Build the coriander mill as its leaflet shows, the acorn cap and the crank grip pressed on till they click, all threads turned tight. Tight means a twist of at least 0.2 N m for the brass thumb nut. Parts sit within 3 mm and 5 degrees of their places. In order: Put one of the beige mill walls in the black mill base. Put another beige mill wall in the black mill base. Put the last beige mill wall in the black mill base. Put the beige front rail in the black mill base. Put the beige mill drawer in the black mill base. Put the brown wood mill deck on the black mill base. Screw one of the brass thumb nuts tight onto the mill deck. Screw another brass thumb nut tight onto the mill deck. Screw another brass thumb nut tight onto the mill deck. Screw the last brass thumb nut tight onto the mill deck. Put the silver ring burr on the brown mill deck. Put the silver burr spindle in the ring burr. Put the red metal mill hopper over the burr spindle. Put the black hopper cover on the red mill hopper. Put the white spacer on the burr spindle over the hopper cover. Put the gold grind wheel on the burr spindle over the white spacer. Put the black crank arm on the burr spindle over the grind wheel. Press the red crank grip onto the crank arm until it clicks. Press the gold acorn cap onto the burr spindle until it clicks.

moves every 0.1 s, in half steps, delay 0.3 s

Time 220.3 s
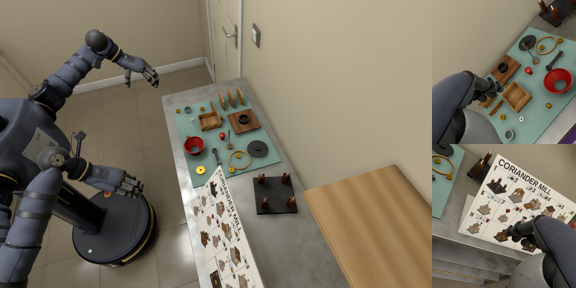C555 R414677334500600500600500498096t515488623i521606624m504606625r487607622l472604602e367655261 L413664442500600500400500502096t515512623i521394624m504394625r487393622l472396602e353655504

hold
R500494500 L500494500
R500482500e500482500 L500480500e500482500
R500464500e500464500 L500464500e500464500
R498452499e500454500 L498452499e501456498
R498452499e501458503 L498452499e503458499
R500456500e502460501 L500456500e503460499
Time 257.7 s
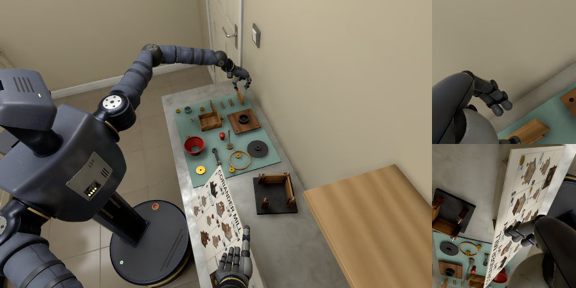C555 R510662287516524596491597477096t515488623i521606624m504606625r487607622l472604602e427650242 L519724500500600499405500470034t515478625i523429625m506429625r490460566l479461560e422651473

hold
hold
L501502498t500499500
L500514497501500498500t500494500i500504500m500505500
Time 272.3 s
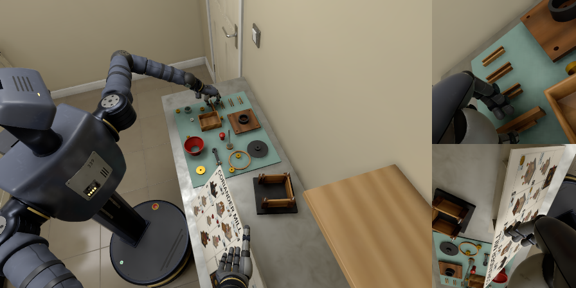C555 R510662287516524596491597477096t515488623i521606624m504606625r487607622l472604602e427650242 L479745491500600500406500466018t515470625i524437626m506435625r490460566l478461560e388656473

L500500500t500494499i500507499m500505500
Lt500499499i500503499m500505500
Lm500505500
Lt500497499i499503499m500501500
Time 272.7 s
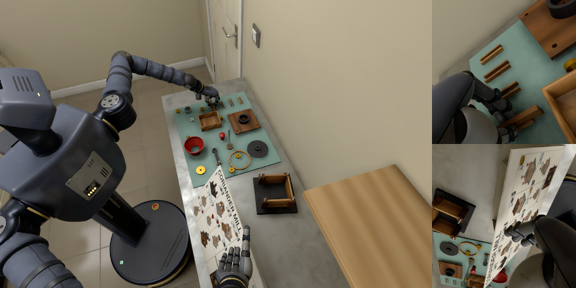C555 R510662287516524596491597477096t515488623i521606624m504606625r487607622l472604602e427650242 L479747491500600500406500466006t515464625i524445626m506442625r490460566l478461560e388657473

Lt500490497i499506498m500502498r500500499l501500499
Lt501483495i498508497m499504497r500500497l501500497
Lt502480493i497510496m499507496
Li497511496r500500497
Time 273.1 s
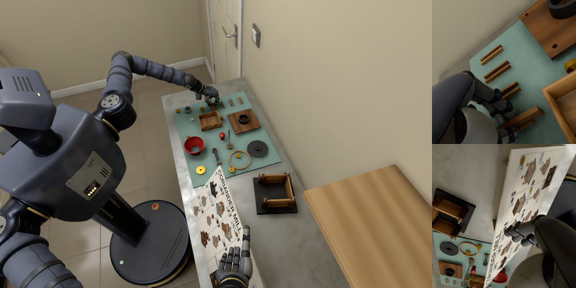C555 R510662287516524596491597477096t515488623i521606624m504606625r487607622l472604602e427650242 L479747491500600500406500466004t515465625i524446626m507445626r490460566l478461560e388657473

L500496500r500500497l501500497
L500480500
L500462497r500500497
L498438483500502500500r500500497l500500498
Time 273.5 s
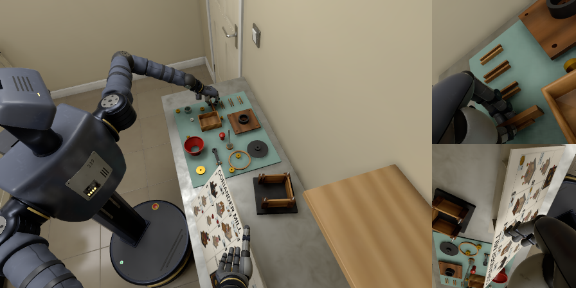C555 R510662287516524596491597477096t515488623i521606624m504606625r487607622l472604602e427650242 L479747491500600500406500466002t515462624i524446626m506444625r490460563l479461557e388657473

L498418466e465470493
L501412440502504501500e466478492
Re500498497 L506414416503506500500r500499498l500499498e473482492
Re500498497 L513424404503508500500e488486496
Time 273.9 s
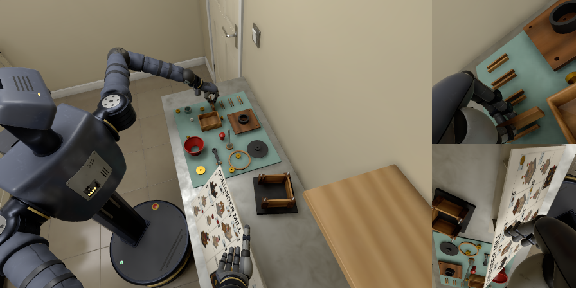C555 R510662287516524596491597477096t515488623i521606624m504606625r487607622l472604602e427650242 L479736489500600500406500467002t515462624i524446626m506444625r490460559l479461554e386653473

L518436398502508501500e507494500
L526444391500506500500r499499499l500499499e525500507
L530450389500506500500e541502512
L536456388502508501500e563504516
